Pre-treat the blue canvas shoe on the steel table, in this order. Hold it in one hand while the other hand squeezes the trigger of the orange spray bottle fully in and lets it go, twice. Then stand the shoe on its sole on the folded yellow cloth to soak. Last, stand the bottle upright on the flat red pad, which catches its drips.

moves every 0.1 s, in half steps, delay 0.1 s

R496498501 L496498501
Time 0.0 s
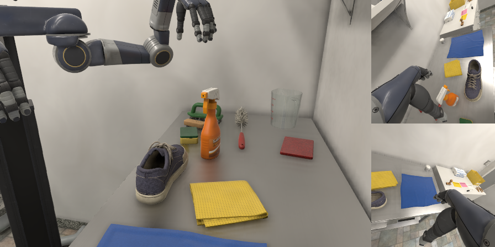C520 R426533364512599512568501426096t515488623i521606624m504606625r487607622l472604602e341524349 L503512457500600500448500586096t515512623i521394624m504394625r487393622l472396602e474526514

Lm500502500
Li498500500m500519499r500511501l500502501
Li496500500m500544485r500542494l502524507
Li495500500m502554462r502563467l506554496
Lm502539457r503549448l507560467
Li498500500m502515471l504536455
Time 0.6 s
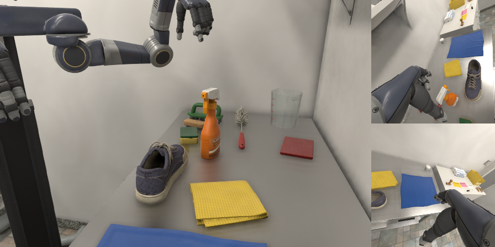C520 R426533364512599512568501426096t515488623i521606624m504606625r487607622l472604602e341524349 L503512457500600500448500586075t515512623i516395624m505449597r489452600l476440604e474526514

Lm501504488l501509467
Lm500501494r500500496l500499488
Lt500499500i500501500m500500496r500499495l501499494
R504504509499498498500 L496502501498496499500t500491501i500509501
R516512521501494498500 L497506503492492500500t500491502i500508502m500500499e490512515
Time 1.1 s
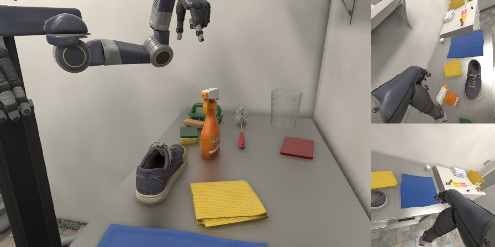C520 R426533364512599511568500426096t515488623i521606624m504606625r487607622l472604602e341524349 L503512457500600500448500585070t515511623i515396624m506457575r490460568l479461561e474526514

R530520534501490498500 L497512505487486499500t500477503i500522503m500500497r500500497l500500498e482518525
R538528544501486498500 L498516507484482500500t500495501i500506501m500500499r500499500l500499500e477528529
R549534553503484497500 L500520506480478501500t501483500i501518500m500500498r500499498l500500499
R557538557503482495500 L500524506477474500500t500507498i500492498m500500501r500500501l500500501
R560540563503480495500 L497526505475472500500t500493499i500506499m501500500r500500499l500500499
